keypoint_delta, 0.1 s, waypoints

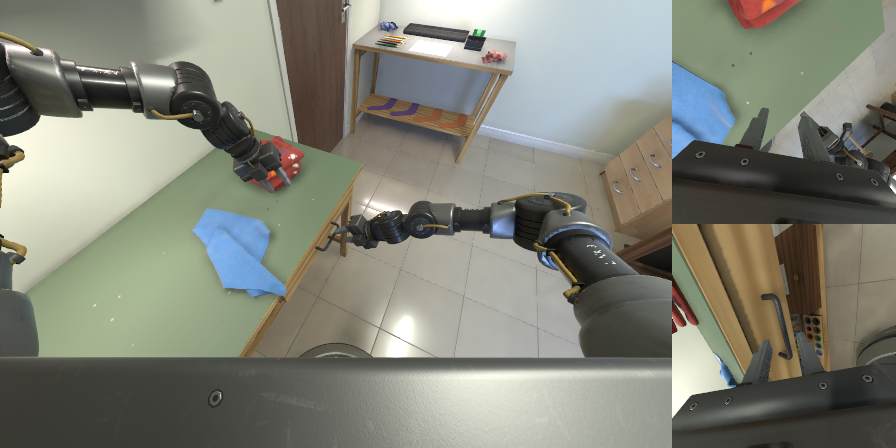R 23 651 416, -65 69 31, 62 72 -30, 35. L -164 455 462, 33 94 13, 92 -34 16, 42. Base. Head 0 54. Camera 1384, 0 81 58, 100 0 0

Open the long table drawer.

R496513497498494504496496504 L500500500500500500500500500 B500500499 E505497
